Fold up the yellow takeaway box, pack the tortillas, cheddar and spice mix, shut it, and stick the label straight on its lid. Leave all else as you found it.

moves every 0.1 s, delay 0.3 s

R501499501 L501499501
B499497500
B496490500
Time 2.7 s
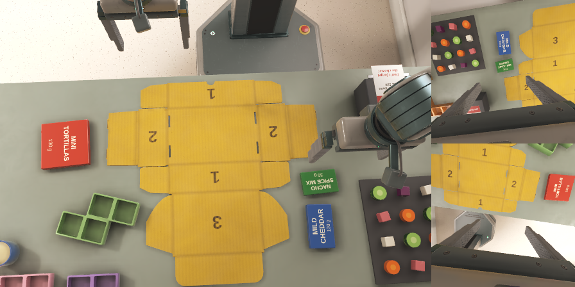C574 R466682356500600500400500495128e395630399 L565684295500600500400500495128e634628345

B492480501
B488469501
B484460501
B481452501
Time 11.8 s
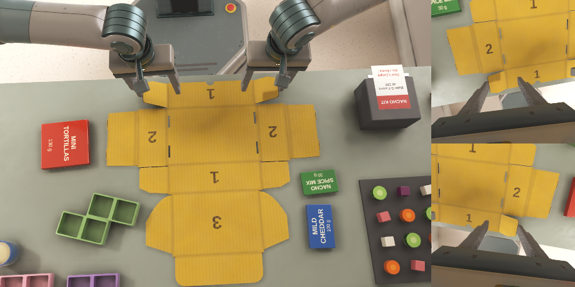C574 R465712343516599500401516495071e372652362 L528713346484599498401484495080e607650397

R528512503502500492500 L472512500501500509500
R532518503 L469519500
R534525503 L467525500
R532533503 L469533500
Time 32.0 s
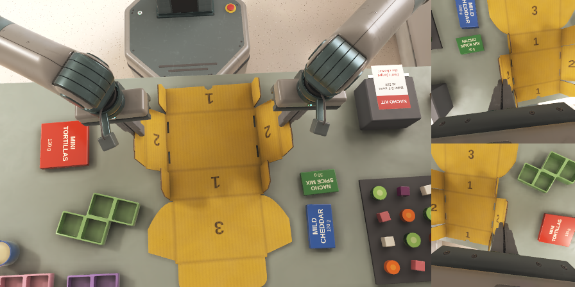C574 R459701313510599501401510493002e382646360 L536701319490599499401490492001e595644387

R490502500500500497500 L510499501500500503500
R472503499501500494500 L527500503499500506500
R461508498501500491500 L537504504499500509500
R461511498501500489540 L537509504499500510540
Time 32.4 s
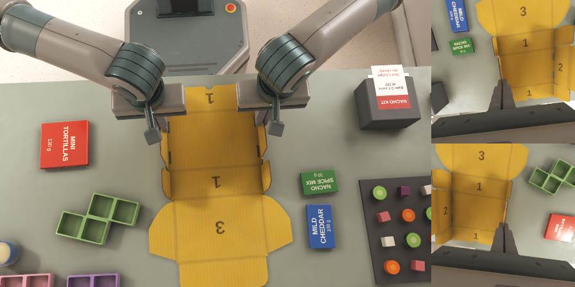C574 R471698314501600500400501492002e397642358 L525699318499600500400499492001e584639381

R472509499501500492540 L526508503499500508540e524511516
R486504500500500496540 L513504502499500504540e511504508
R496500501500500499528 L503499501500500501523e501501501
hold
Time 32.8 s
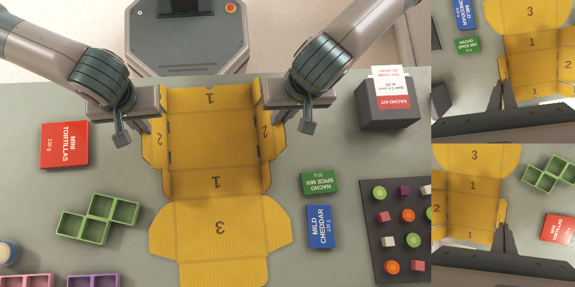C574 R460701313511599500401511492006e382647360 L536701319489599499401489492022e594644387

L500499501
R499497501500500500505 L500497501500500499505
R497483501500500502500 L502483501500500498500
R496467501500500504495 L503467502500501496504
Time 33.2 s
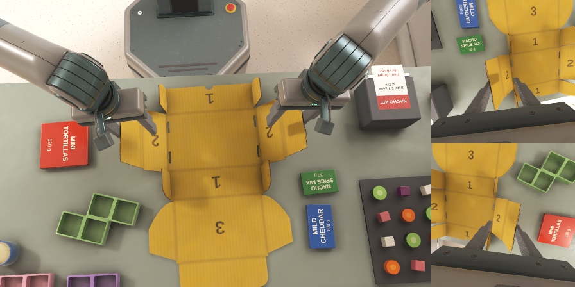C574 R456702313514599501401514492065e377649361 L539702319486599499401485492064e598645390

R504456502e519472500 L497456507499506495500
R517457504499500501485e524473499 L489458513499514495509
R533472506500500497500 L483472520498524496500
R545489507500500494484 L481489525498532496509
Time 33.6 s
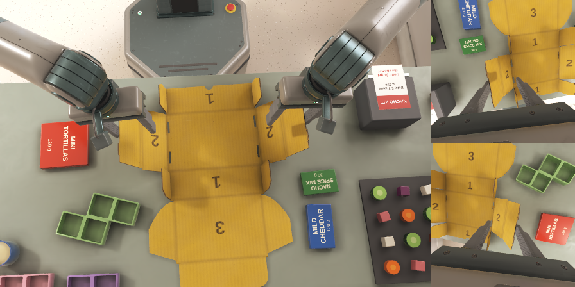C574 R455697313512599501401512492065e379646361 L540697319488599499401488493073e597642389

R552501507501500492500 L481501528498536496500e500499501
R554506507501500491490 L480504529498538496509
R552511507500500492500 L481505529498539497500
R550518507500500493492 L482506527497539497509
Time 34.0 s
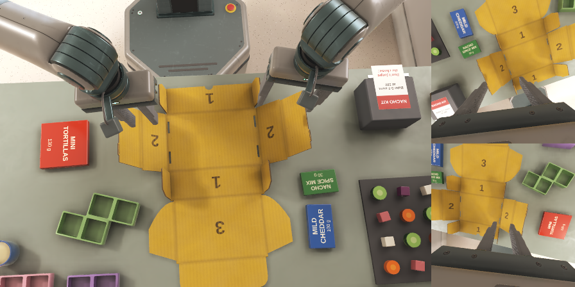C574 R465686314514599501401514492034e387639360 L535686325493600499402493518091e594637389

R545527506500500495500 L485512523497538497500
R541533504500500496493 L488517518498538497509
R534539503500500497500 L491522512498538497500e500513496
R527543503500500497492 L494526508498539497509e502515497
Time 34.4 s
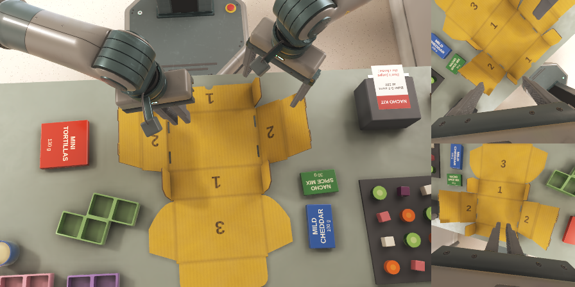C574 R484690316523597502403523492016e397643358 L529688335497600498421499562109e595637390

R519547503500500497500 L497531504497539497500e502517497
R513547502 L498531502497536497500e503520497
R507533502499500498500 L499522501498525498500
L499510501
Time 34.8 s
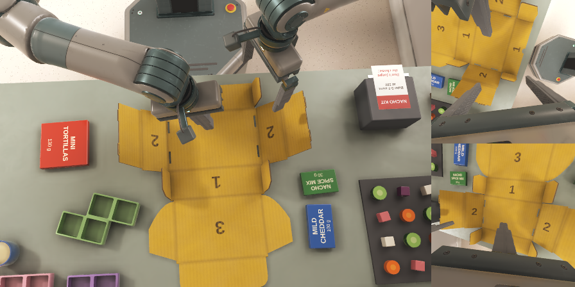C574 R498706317527596502404527492000e406654355 L525697340500600495465504593127e596643389

hold
hold
hold
R499499500
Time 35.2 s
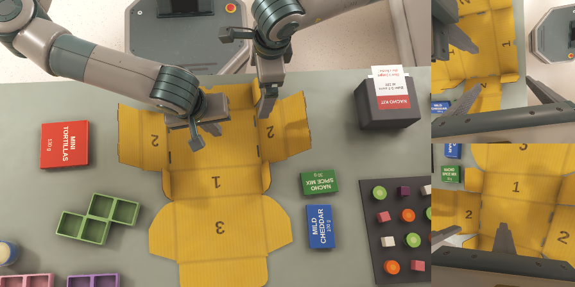C574 R501717318529596502405529492000e406659355 L525705340500600493492507599127e597647389

hold
hold
hold
R499499500
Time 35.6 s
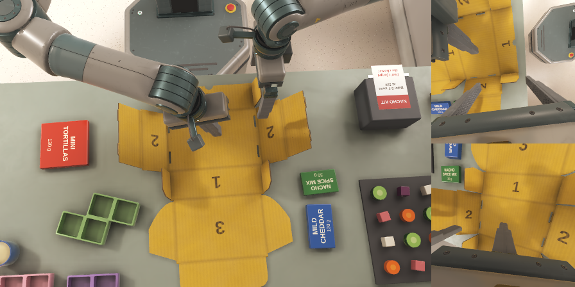C574 R501717318529596502405529492000e406659355 L525705340500600493492507599127e597647389

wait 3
R500511501 L500512501
R502523500 L501525500
R502531500 L502535499
R501529500 L502535497
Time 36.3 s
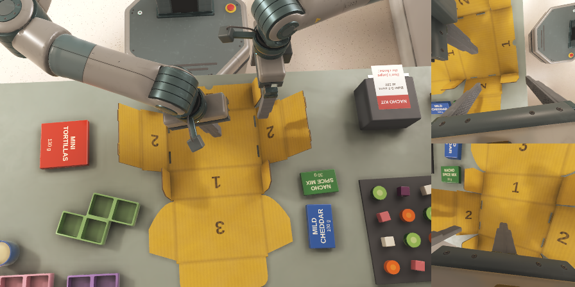C574 R501717317529596502405529492000e406659355 L525705340500600493492507599127e597647389

R499519501 L501524495
L500511493
L500498491
L500489491
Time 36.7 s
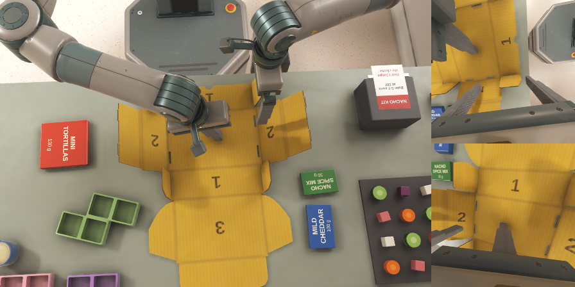C574 R502725317529596502405529492000e406665354 L526717339500600493492507599127e598654388

L501480488498500500500
L501475483496500499500
L501472474492500499500e494484498
L502472466490500499500
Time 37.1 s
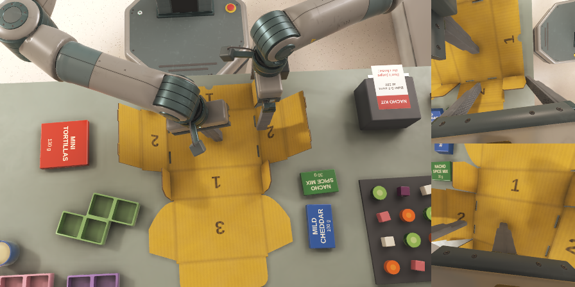C574 R502725317530595501405530492000e406665354 L526716337500600493492507599128e597653387

R499511502 L503478462489500499500
L503487460491500499500
L503496463
L502503466
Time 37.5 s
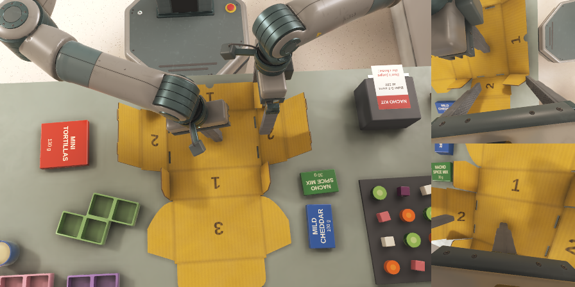C574 R502725317530595501405530492000e406665355 L527706328501599486493514599128e595648386

L499509472
L496509478498500500500
L499493486504500500500
L503477489510499501500
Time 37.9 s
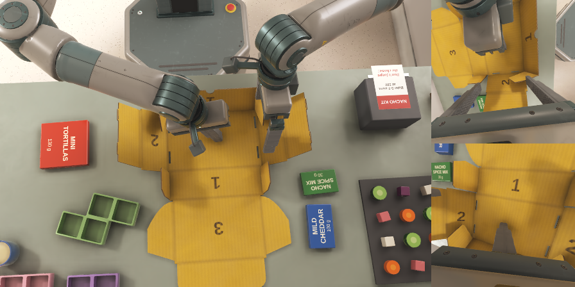C574 R502725317530595501405530492000e406665354 L528704316501598482493518598127e590648383

L505475481512499501500
L503488470513500501500e455493477
L502509465512500501500e449502474
Re503503499 L502526466510500501500
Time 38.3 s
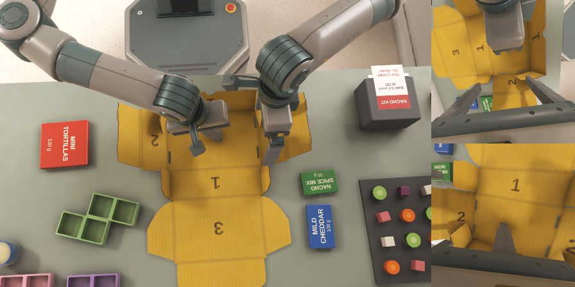C574 R502726317530595501405530492000e406665354 L528702311501599488493512599127e585647380

L502540476507500500500
L501551488
L500546499
L499529506
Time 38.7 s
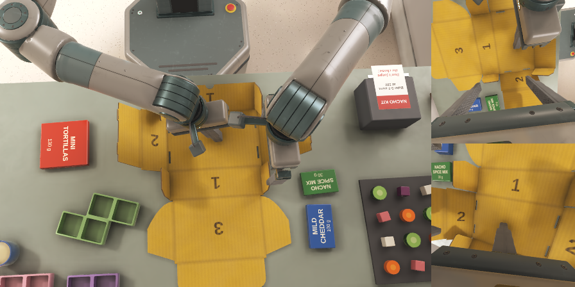C574 R502725317530595501405530492000e406665354 L529702300499600504492496600127e569647372

L499508509
L499494509
L499486513502500500500
L498479517504500501500
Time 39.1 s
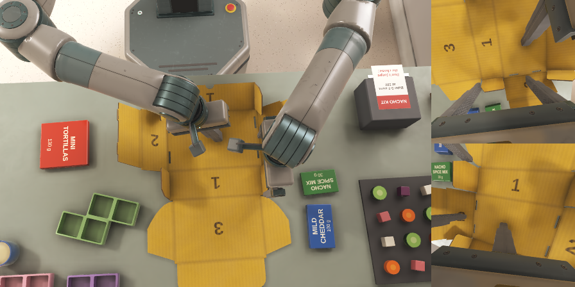C574 R502726317530595501405530492000e406664354 L529718298500600507492493599127e567656370

L498474524507500501500
L497472531510500501500e501487502
L496477537511500501500e504488503
L495484540511501500500e507490505
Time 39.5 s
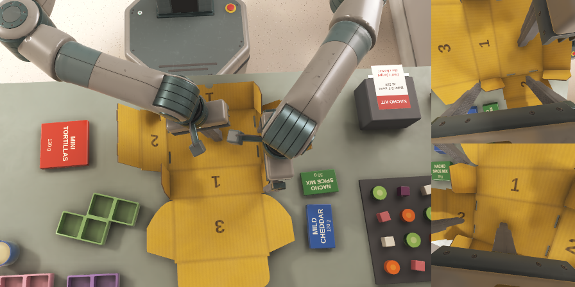C574 R502725317530595502405530492000e406664354 L529712301499600507492493599128e571653371

L494493539509501500500e510490507
L494500534e511492507
L495506529503501500500e514497508
L498510526500504500500
